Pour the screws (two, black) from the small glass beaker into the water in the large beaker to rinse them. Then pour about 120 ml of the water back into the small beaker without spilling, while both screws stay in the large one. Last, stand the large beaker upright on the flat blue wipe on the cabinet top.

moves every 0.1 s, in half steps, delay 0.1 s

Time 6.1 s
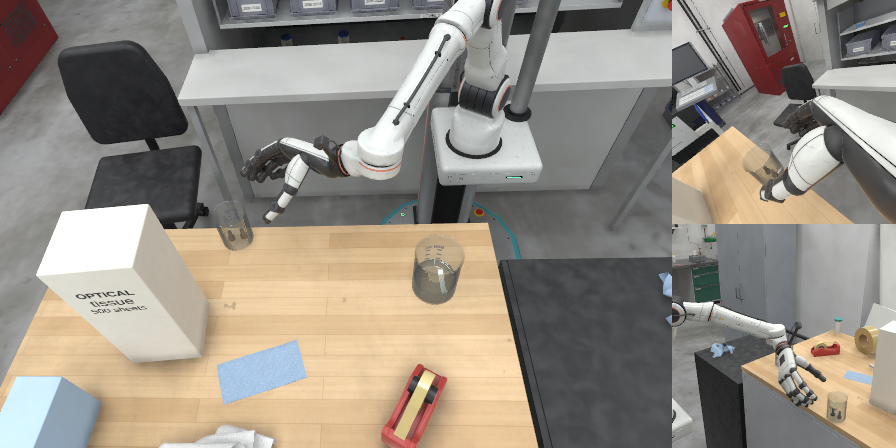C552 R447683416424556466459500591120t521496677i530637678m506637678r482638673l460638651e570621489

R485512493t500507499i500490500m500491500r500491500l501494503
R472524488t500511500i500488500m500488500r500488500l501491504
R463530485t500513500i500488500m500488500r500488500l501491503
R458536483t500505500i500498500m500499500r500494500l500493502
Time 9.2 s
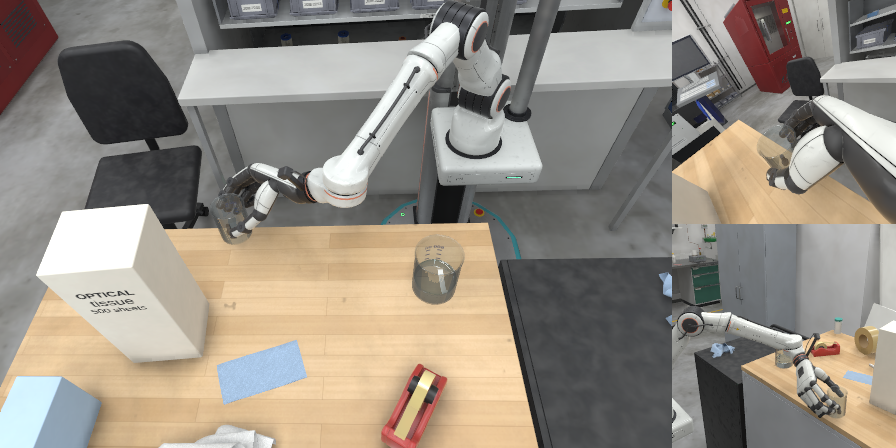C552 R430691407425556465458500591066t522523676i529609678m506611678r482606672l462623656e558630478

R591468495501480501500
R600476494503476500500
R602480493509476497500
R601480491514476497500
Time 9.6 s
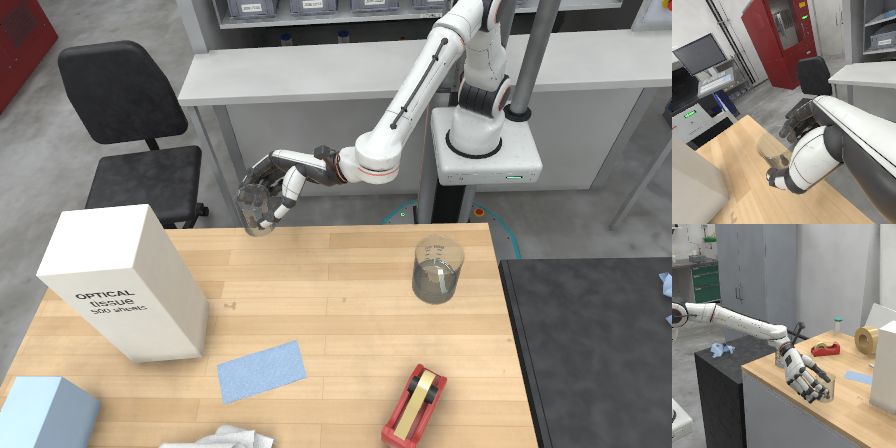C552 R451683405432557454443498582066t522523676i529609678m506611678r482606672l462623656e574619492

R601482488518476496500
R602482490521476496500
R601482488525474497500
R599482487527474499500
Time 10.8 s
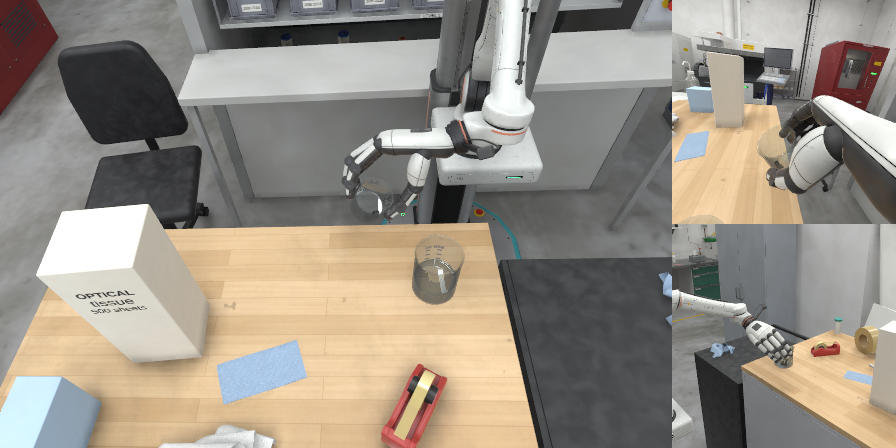C552 R509674399449578464415462537066t522523676i529609678m506611678r482606672l462623656e591613513

R551490492520486506500
R547490493518488507500
R538492493516490504500
R526496495511494503500
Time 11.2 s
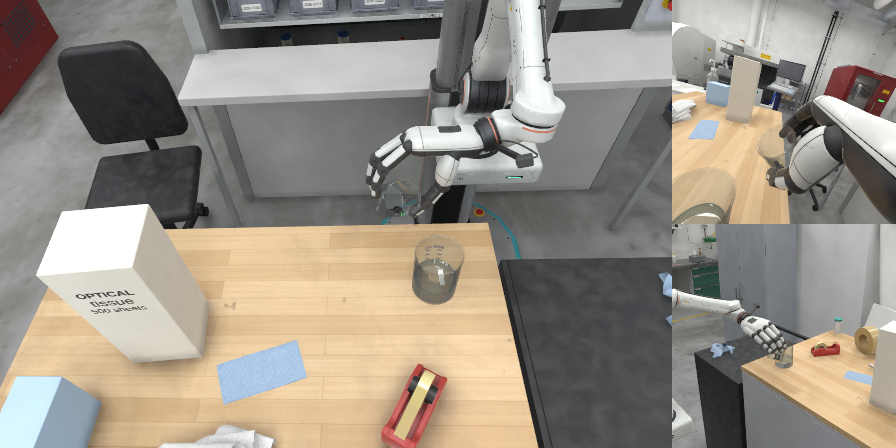C552 R522672397448580472415452520066t522523676i529609678m506611678r482606672l462623656e591613514

R514498497507496501500t500529495i500484498m500490498
R507498499
hold
hold
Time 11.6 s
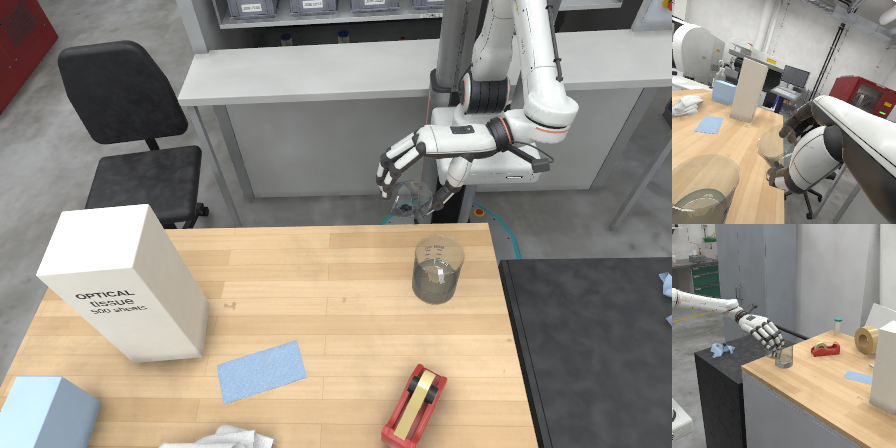C552 R525672397447581475415450516066t522523677i530609678m505611678r482606672l462623656e592613513

hold
hold
R499498501
R497498503
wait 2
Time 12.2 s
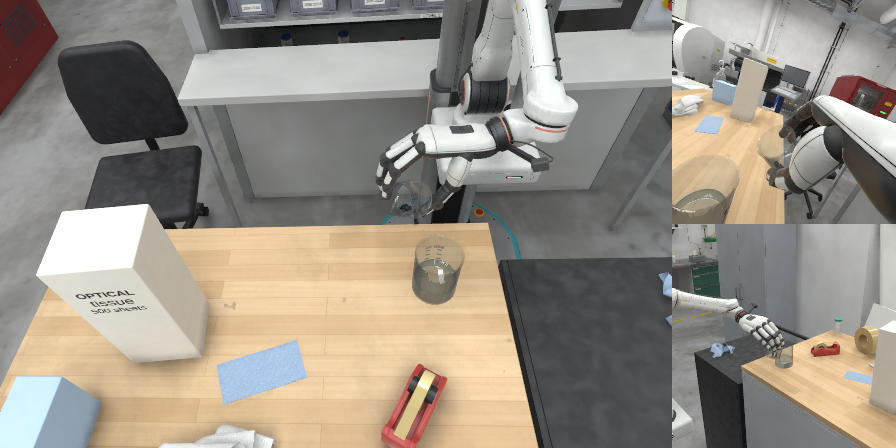C552 R525672397448581474415450516066t522523677i530609678m505611678r482606672l462623656e592613514

hold
R501498499504500501500
R503496494508500503500
R506494489514500506500
R509494486520500509500
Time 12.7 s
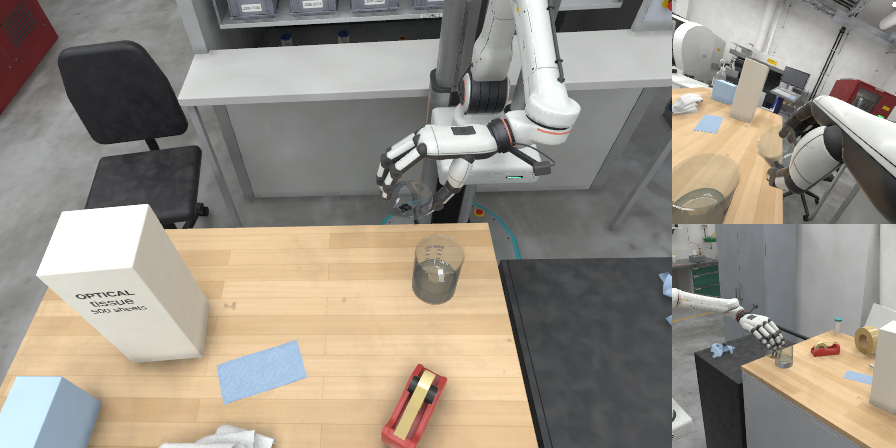C552 R525672396446581479416447513066t522523677i530609678m505611678r482606672l462623656e592614511

R513492482525500512500
R513492479528500514500
R513492476531500515500
R513494476534500515500
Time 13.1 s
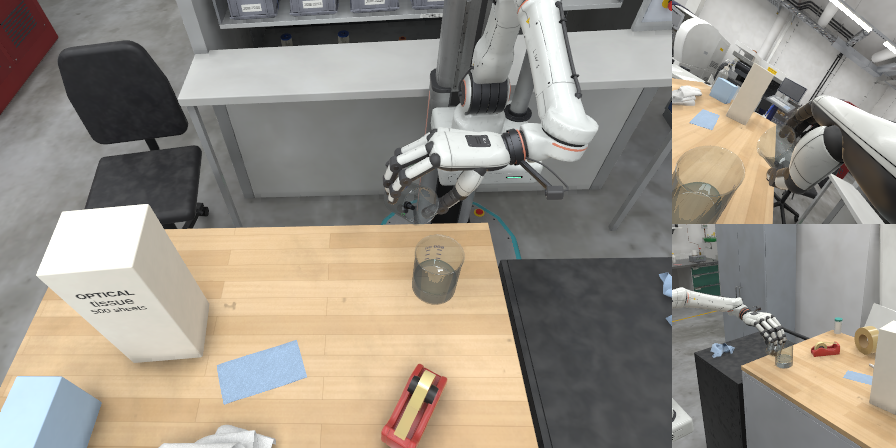C552 R528670392438578496422438501066t522523677i530609678m505611678r482606672l462623656e592615500

R512494478534500515500
R513496479531498515500
R510496479531498515500
R509498480531500515500
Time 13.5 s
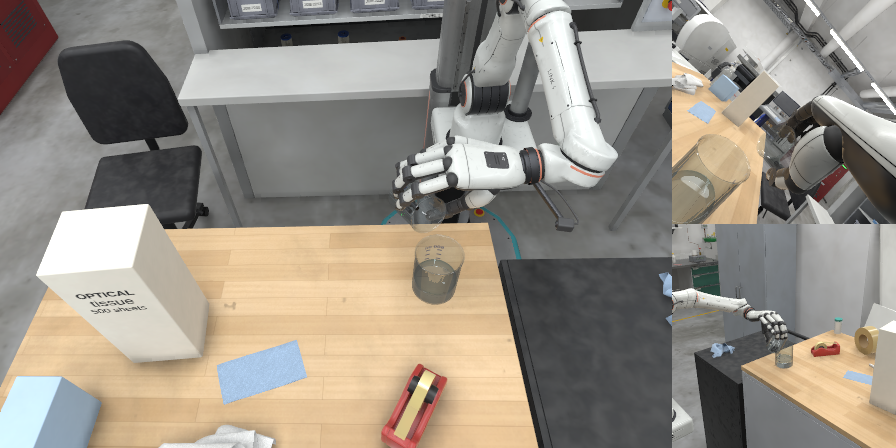C552 R530669388429569514429431484066t522523677i530609678m505611678r482606672l462623656e593618489

R509500480531500515500
R509500480531498515500
R509498483527500513500
R506498486525500512500t499529494
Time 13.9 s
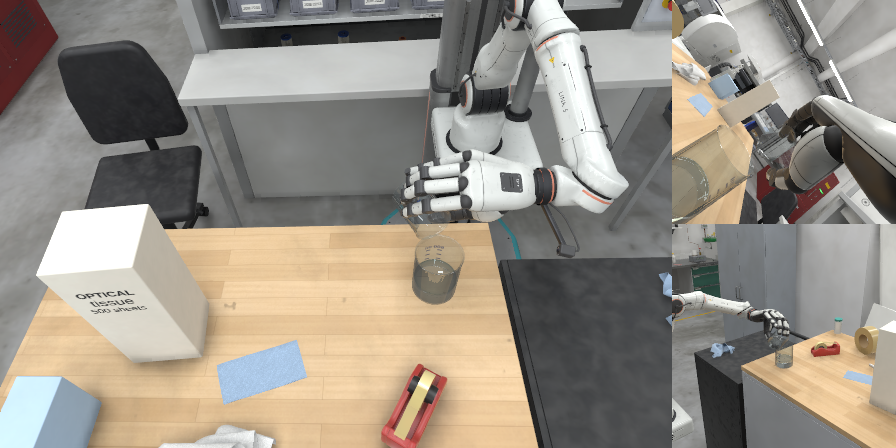C552 R532668384423556529437429468066t522523677i530609678m505611678r482606672l462623656e595622480

R504500487524500510500
R504500490521500510500
R504500490517498509500
R504500493515498507500
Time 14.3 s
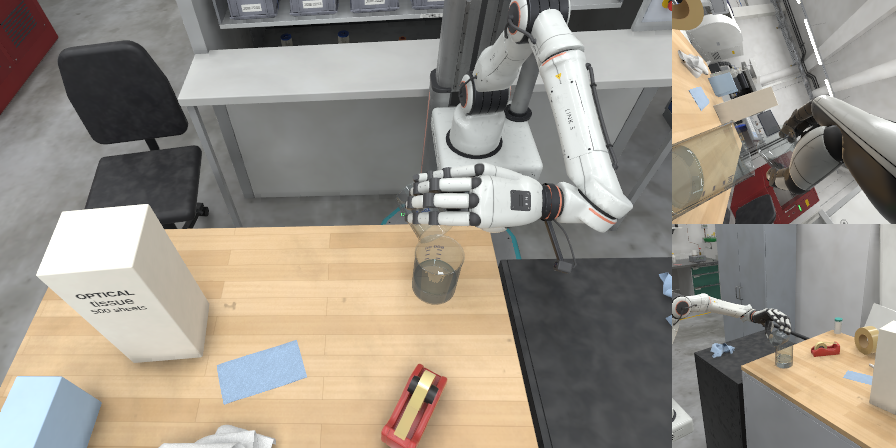C552 R533668382419545537442431457066t521523676i530609678m505611678r482606672l462623656e596625474

R504498493515500507500
R504498493515500507500
R504500493514500506500
R503498494514500506500
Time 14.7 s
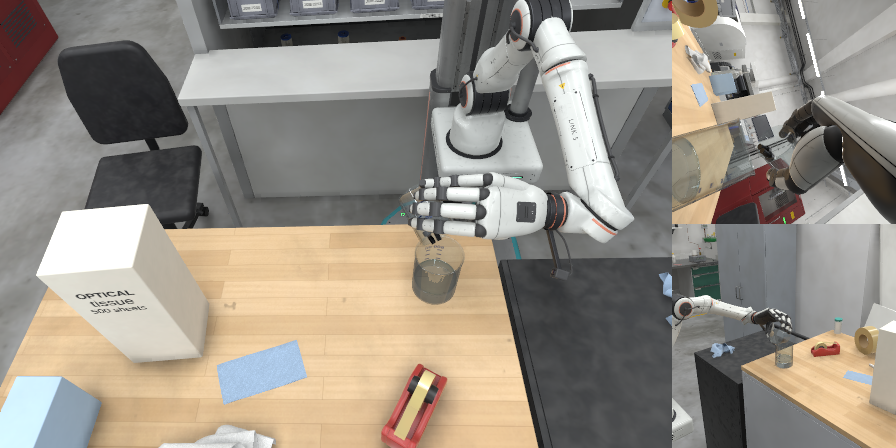C552 R534668380417536542445433449066t521523676i530609678m505611678r482606672l462623656e596627471

R503500492515500507500
R503498492515500507500
R503500494514500506500
R501500496514500506500
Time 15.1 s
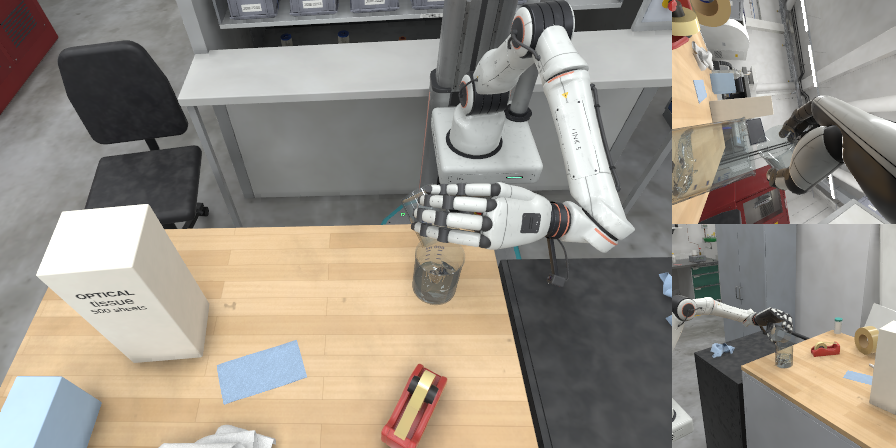C552 R535667378415527546449437442066t521523676i530609678m505611678r482606672l462623656e597629468

R501498496511498506500
R501498496508498503500
R500500500504500501500
hold
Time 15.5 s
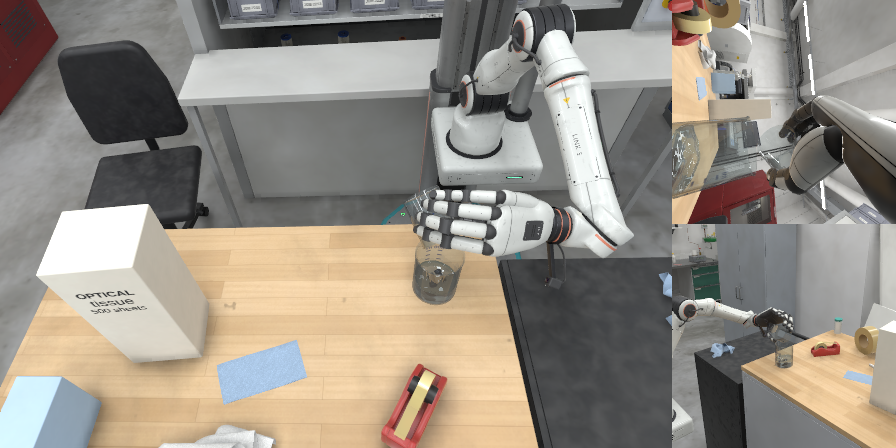C552 R535667377414521547451440437066t521523676i530609678m505611678r482606672l462623656e597630467

hold
hold
hold
hold
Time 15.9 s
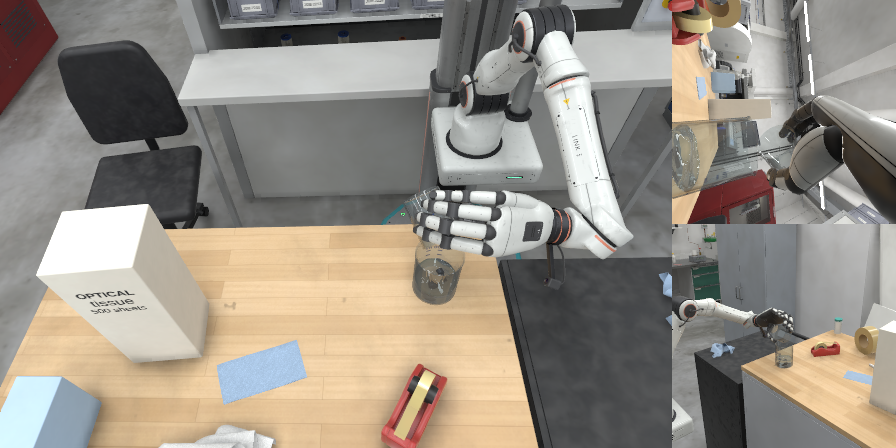C552 R535667377414521547451440437066t521523676i530609678m505611678r482606672l462624656e597630467

hold
hold
hold
R499496504496500499500
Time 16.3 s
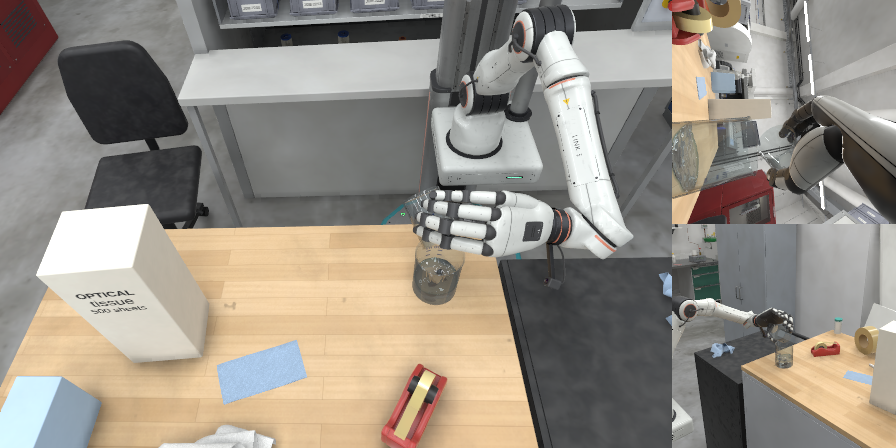C552 R535667377414521547451439437066t521523676i530609678m505611678r482606672l462624656e597630467

R497496508490500496500
R496496513485500493500
R493498515480500491500
R491496520475500488500t501529495r501496500
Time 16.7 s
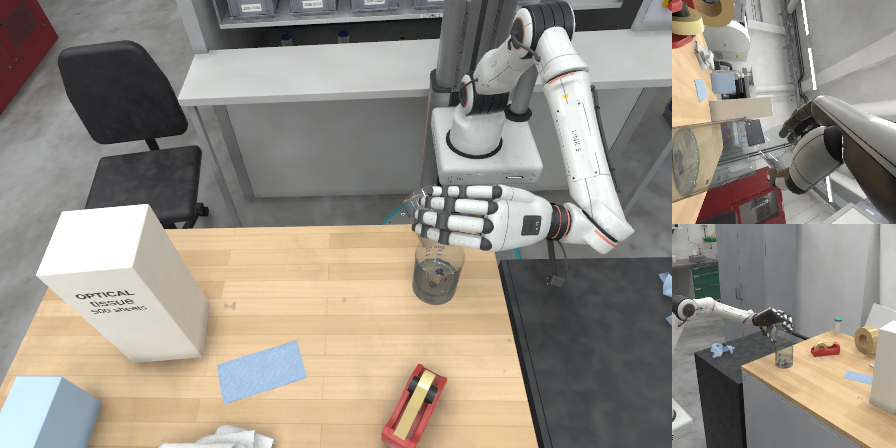C552 R534668379415530544448436444066t521523676i530609678m505611678r482606672l462624656e596628469

R491496523469500485500
R491494523465500484500
R490496524465500484500
R490496524466500485500
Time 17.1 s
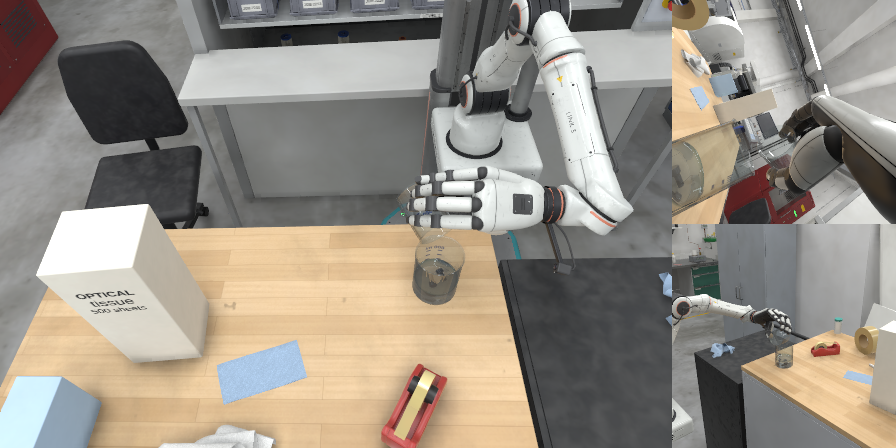C552 R533668382420549534440430460066t521523676i530609678m505611678r483606673l462624656e595624476

R490496527466500485500
R490498527468502484500
R488496525466502483500
R488496525466500485500
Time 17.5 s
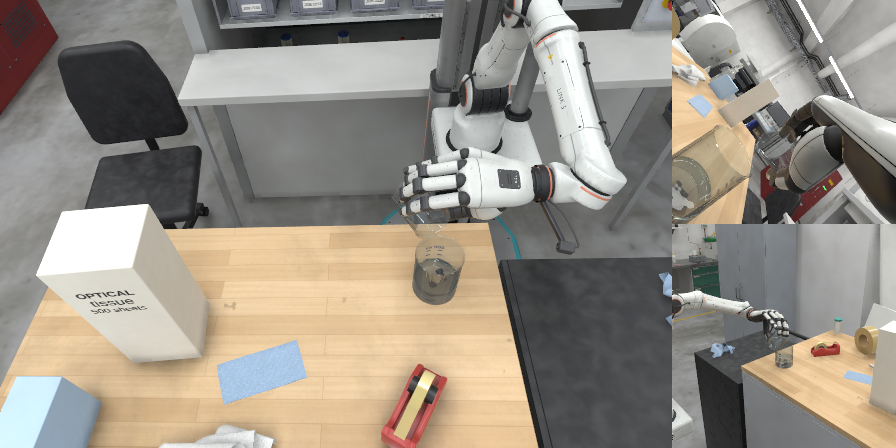C552 R531669387427565520432430479066t521523676i530609678m505611678r483606673l462624656e594620486

R490498527466500485500
R491500528466500485500
R488500528466500485500
R488502528465500484500
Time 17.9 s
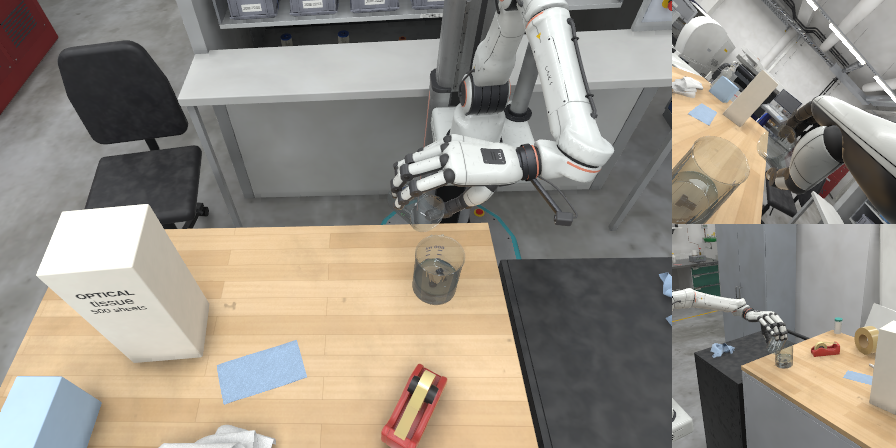C552 R529670391435576501424435496066t521523676i530609678m505611678r483606673l462624656e592616497

R488504528468500484500
R484506524468502484500
R476506515466504485500
R466506505466508485500
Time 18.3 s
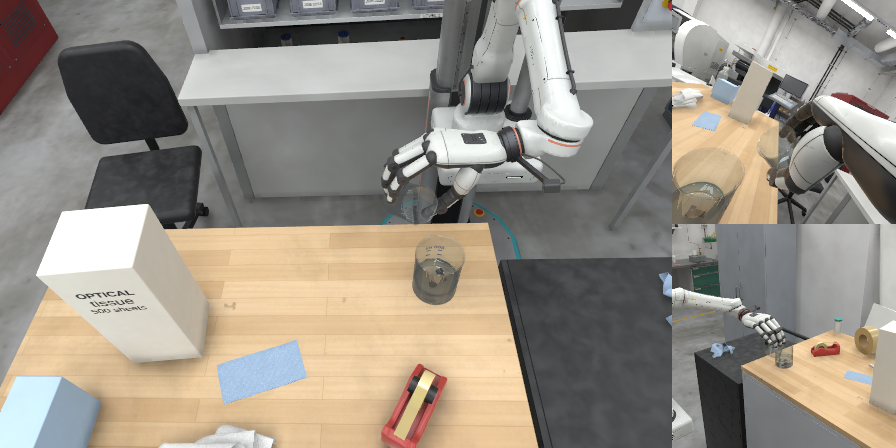C552 R525672394444581481417445512066t521523676i530609678m505611678r483606673l462624656e591614507

R455508497468510487500
R441510485469512488500
R431510475469514488500
R423510469469518491500
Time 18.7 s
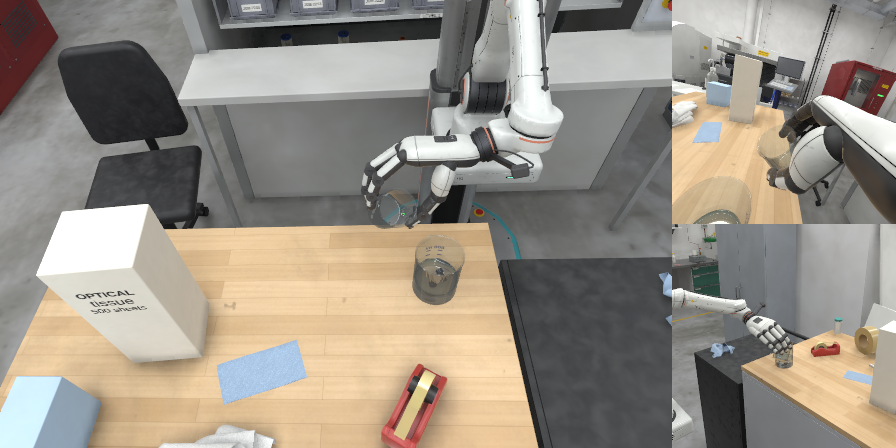C552 R513674390450580466414460531066t521523676i530609678m505611678r483606673l462624656e590614505

R417510469470520493500
R411512475469520494500
R408512483470522495500
R404512490470524498500
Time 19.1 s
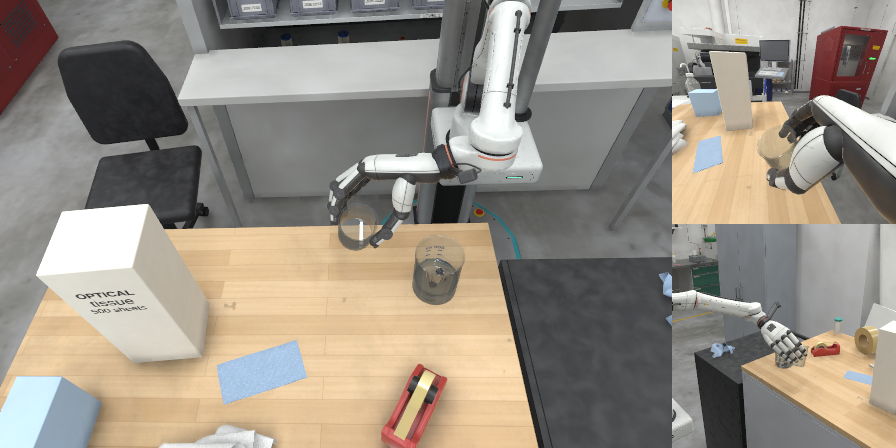C552 R495677383449574457418475552066t521523676i530609678m505611678r483606673l462624656e584617495

R401514496472524500500
R398516504472524500500
R399514512473524501500
R399514517475524503500
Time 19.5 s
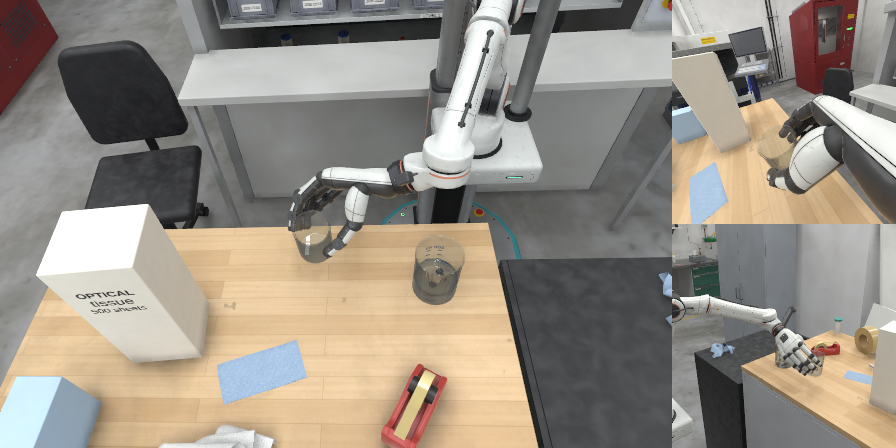C552 R472680383442565451429489570066t521523676i530609678m505611678r483606673l462624656e577621486

R398514521477526503500
R403514530482526504500
R405514540487524504500
R407512548493524504500
